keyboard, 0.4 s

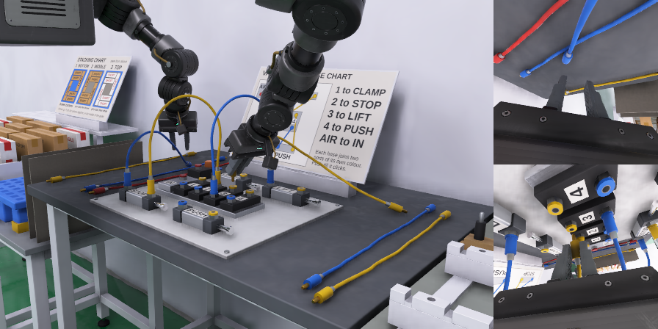R -25 261 1052, -41 75 52, -79 -1 -61, 15. L -204 279 1423, -2 86 51, -100 0 -3, 30. Camera 345, 0 23 97, 100 -1 0

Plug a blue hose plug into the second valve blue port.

R> w1 x14
